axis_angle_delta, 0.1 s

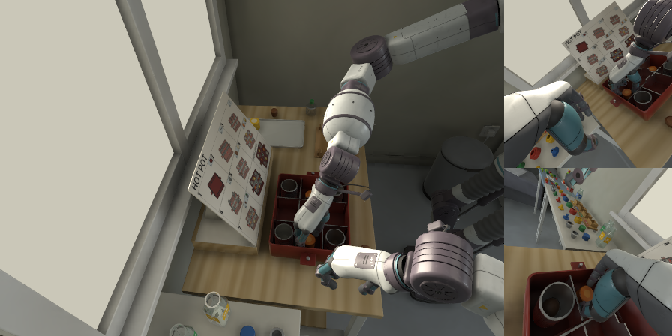R 641 323 57, 2 2 -100, 66 75 3, 22, tips 22 29 153, 22 89 155, 9 55 83. L 549 514 213, 0 0 -100, -97 25 0, 44, tips 21 -26 153, 30 -90 155, 6 -90 154. Base. Camera 654 819 928, 18 -64 -74, -98 -18 -9

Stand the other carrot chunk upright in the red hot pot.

right position: -0.1 0.0 -0.1; rotation: 0.54 -0.78 -0.30 0.2; gripper: 3.0; thumb: 0.1 -0.7 0.0; index: -0.1 0.2 -0.1; middle: 0.0 0.0 0.0
left position: 0.0 0.0 0.0; gripper: 4.4; thumb: 0.0 0.0 0.0; index: 0.0 0.0 0.0; middle: 0.0 0.0 0.0
base: 0.0 0.0 0.0
